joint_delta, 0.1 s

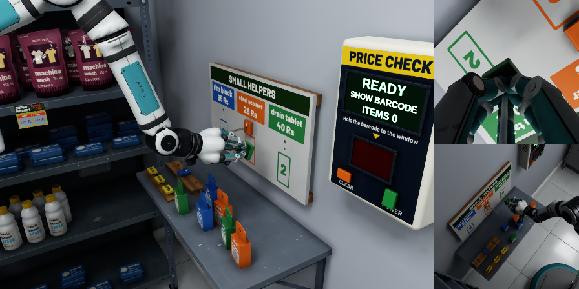R joints 26 57 104 -22 -53 11, 729 -246 240, 93 -13 -34, 32 -12 94, 0, tips 0 -9 146, 7 -2 146, 4 5 146, -5 5 147, -8 -3 147. Torso joints 893. Base. Camera 119 -956 663, 54 74 -40, 80 -60 -3

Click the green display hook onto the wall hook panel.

R532560431489416489530t500525481i468508471m481476474r519472470l535506469 B500500500
